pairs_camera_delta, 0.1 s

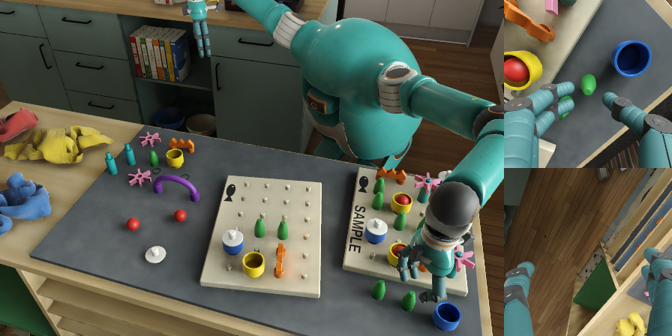R -173 -419 1423, 2 76 64, 28 61 -74, 126, tips 0 -75 146, 12 74 147, -12 74 147. L 325 230 834, 1 74 68, 28 65 -71, 33, tips 0 26 145, 12 -24 146, -12 -24 146. Base. Camera 1661, -2 -76 -65

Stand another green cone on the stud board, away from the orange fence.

R: position x=+0 y=+0 z=+0 | L: position x=-2 y=+12 z=+9 grip=-1 thumb thumb_x=+0 thumb_y=+0 thumb_z=+0 index index_x=+0 index_y=+0 index_z=+0 middle middle_x=+0 middle_y=+0 middle_z=+0
